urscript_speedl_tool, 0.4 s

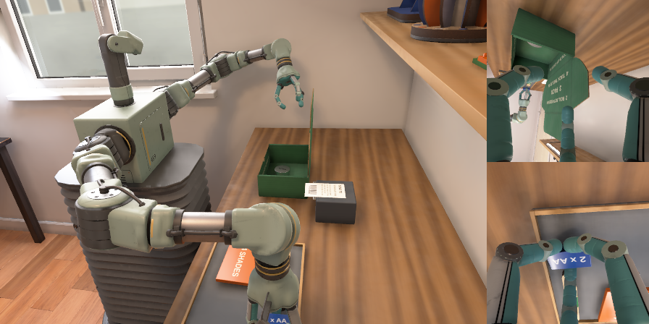R 19 581 435, 0 100 0, -70 0 71, 24, tips 0 -17 142, 12 -4 139, -24 19 147. L 168 410 1281, 14 77 -63, 71 36 61, 68, tips 0 42 146, 36 -21 146, -36 -21 146. Base. Camera 622, -3 46 89, 100 7 0

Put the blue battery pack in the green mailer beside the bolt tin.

speedl(in_tool([-0.055, 0.048, -0.177, 0.00, 0.00, 0.14]), a=5) # right
rq_move(239) # right
set_thumb([0.000, -0.003, 0.002]) # right
set_index([0.001, 0.019, 0.006]) # right
set_middle([-0.012, -0.008, 0.000]) # right
speedl(in_tool([0.000, 0.000, 0.000, 0.00, 0.00, 0.00]), a=5) # left
rq_move(133) # left
set_thumb([0.000, 0.000, 0.000]) # left
set_index([0.000, 0.000, 0.000]) # left
set_middle([0.000, 0.000, 0.000]) # left
set_base([0.000, 0.000, 0.000])
